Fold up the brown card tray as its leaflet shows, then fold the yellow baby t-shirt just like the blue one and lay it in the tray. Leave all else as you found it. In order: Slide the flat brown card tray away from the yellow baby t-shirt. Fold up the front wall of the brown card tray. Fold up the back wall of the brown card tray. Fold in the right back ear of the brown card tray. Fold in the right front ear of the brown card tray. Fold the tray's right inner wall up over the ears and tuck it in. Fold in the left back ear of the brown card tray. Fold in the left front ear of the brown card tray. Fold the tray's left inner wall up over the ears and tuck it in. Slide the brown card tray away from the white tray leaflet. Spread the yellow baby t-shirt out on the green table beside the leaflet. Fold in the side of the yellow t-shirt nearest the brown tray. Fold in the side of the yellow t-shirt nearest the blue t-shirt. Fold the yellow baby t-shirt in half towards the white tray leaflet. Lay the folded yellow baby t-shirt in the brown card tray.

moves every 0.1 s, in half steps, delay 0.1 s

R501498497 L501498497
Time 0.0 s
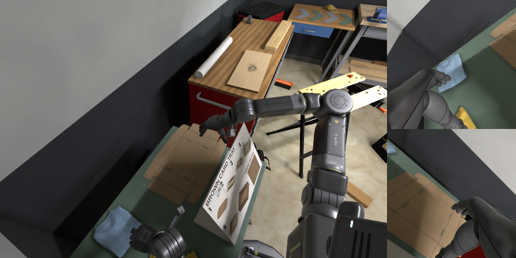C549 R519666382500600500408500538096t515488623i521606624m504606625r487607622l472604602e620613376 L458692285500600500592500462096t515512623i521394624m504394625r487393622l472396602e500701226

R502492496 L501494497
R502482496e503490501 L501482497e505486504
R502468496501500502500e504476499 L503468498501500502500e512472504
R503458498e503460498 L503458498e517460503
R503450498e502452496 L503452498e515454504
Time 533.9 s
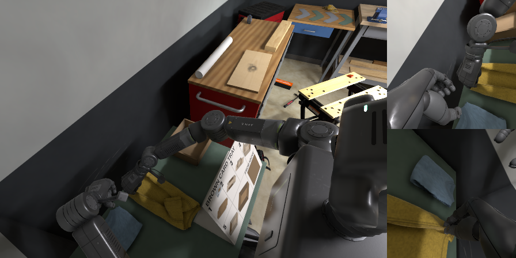C549 R426708337479597508431491428000t517542626i523552626m508549627r487547622l472549610e520631369 L422667313500600500529500404035t515478625i521428625m504428625r488427622l472425609e473655239

hold
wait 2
R501490497
R501484497
R499482498
R499482498502500499500
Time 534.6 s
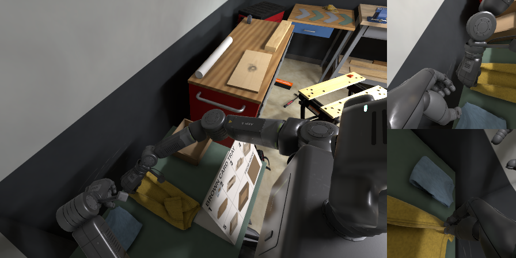C549 R426707337479597508431491428000t517542626i523552626m508549627r487547622l472549610e519629370 L422667313500600500529500404035t515478625i521428625m504428625r488427622l472425609e473655239

R500482496
R501484497
R506490506
R511498514
R515502517
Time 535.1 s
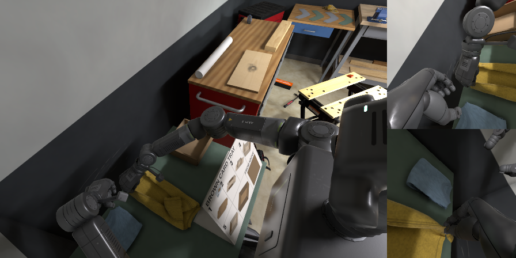C549 R426704338479597509431492428000t517542626i523552626m508549627r487547622l472549610e520627371 L422667313500600500529500404035t515478625i521428625m504428625r488427622l472425609e473655239

R515504517
R511504514
R508506509
R507508507
R507510507
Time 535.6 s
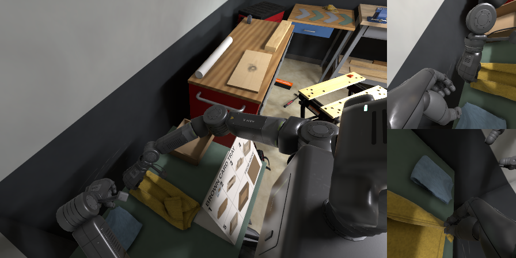C549 R428706341479597509431492428000t517542626i523552626m508549627r487547622l472549610e522629373 L422667313500600500529500404035t515478625i521428625m504428625r488427622l472425609e473655239

R507510507
R507508507
R505504504
hold
hold
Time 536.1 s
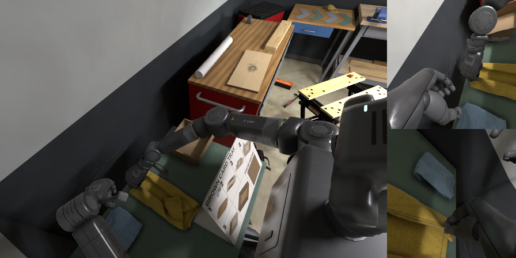C549 R429708343479597509431492428000t517542626i523552626m508549627r487547622l472549610e523631373 L422667313500600500529500404035t515478625i521428625m504428625r488427622l472425609e473655239

R503496498
hold
hold
hold
R505504504
R507510507
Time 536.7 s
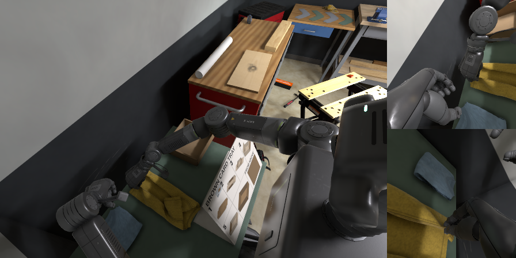C549 R429709343479597509431492428000t517542626i523552626m508549627r487547622l472549610e523631374 L422667313500600500529500404035t515478625i521428625m504428625r488427622l472425609e473655239

R508514509
R507514507
R507512507499500503500
R509510506
R508508505
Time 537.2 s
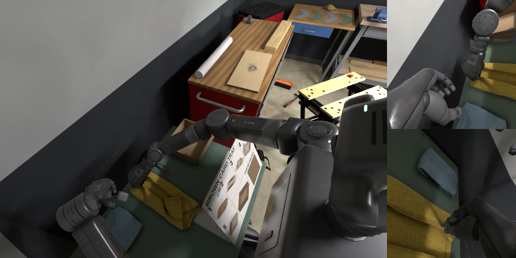C549 R431713346479597508431491428000t517542626i523552626m508549627r487547622l472549610e525635374 L422667313500600500529500404035t515478625i521428625m504428625r488427622l472425609e473655239

hold
hold
R502496499
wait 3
Rt501530487i496481492m497491495r500501500l500501500
R503496501t500520492i497487495m497494496l500502500
R503494501t499502497i498501499m497503498r500507500l499507500
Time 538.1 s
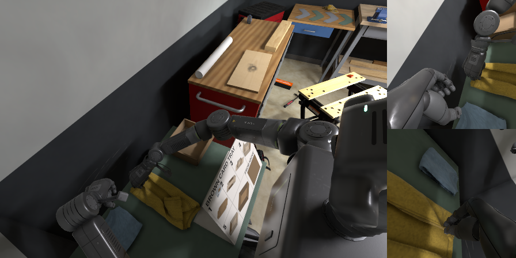C549 R431713346478597508431491428000t516542626i522553626m506548626r487548622l473549610e525635374 L422667313500600500529500404035t515478625i521428625m504428625r488427622l472425609e473655239

Rt500502499i500498499m499502499r500503500l500503500
R503496501501500497500t500498498i499506500m499508499r500507500l500507500
R503494501t500502498i499502499m500504500r500502500l500502500
R503486501t501496498i499512499m500509500r500507500l499507500
R505482501t500499499i500510499m500501501r500501500l500501500
